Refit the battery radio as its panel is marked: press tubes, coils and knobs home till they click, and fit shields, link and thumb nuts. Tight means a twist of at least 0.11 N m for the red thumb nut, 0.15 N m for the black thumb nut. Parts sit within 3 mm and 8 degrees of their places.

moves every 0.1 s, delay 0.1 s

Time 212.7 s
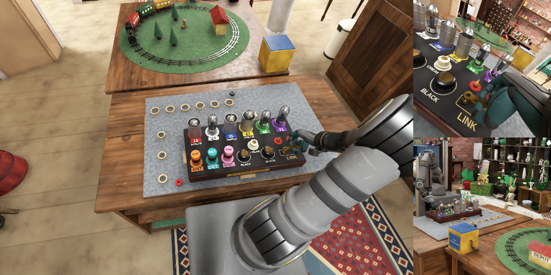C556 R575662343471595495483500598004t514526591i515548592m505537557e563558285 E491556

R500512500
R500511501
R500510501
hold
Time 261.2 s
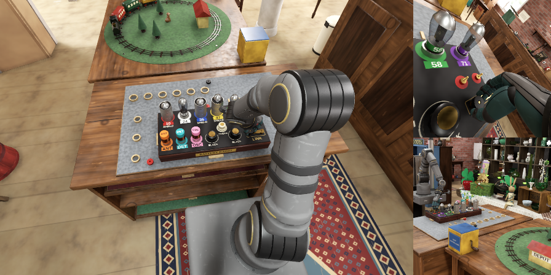C556 R541661363500600501573499568026t510519604i517558606m504558605e534554295 E491556

R499502498499448500500t503501500i501496500m500497500e516493482
R499503497499463500500t502502500m500495500
Ri500494500m500495500
R500502498500493500500i500493500m500495500
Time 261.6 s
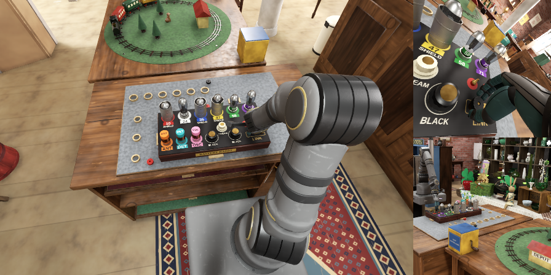C556 R540661363500600500529500596026t512518604i518556606m504556605e539552291 E491556

R500502499500500500500i500494500m500495500
Rt500502500i500497499m500499500
R500503499500503500500t501511498i499492497m500497498
R501502500500508500500t502521494i499486494m500494496
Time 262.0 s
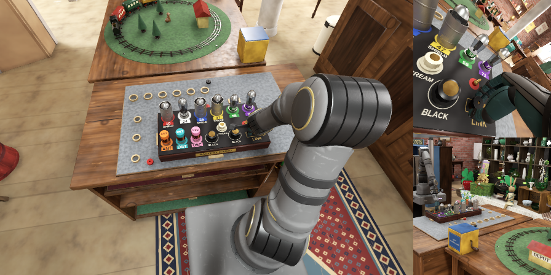C556 R540661363500600500527500596022t513519604i518554606m504554606e539552290 E491556

R501502500500516500500t503528489i499480491m500490495
R501502500500522500500t502526490
R501502499500526500500t503527490i498480492m500490497
R502502499500528500500
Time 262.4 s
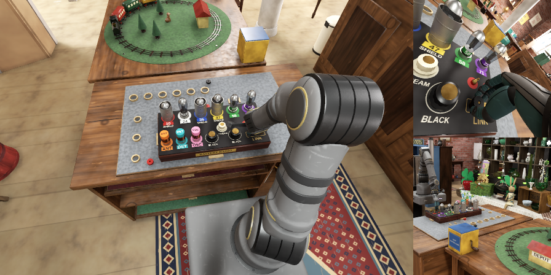C556 R540661363500600500543500590016t512523604i521551605m503553604e536553292 E491556

R501502499500528500500i494483493
R502502499499529500500t507527489i492488494m501489495
R503502498499529500500
R504502497499529500500t512526489i498483492
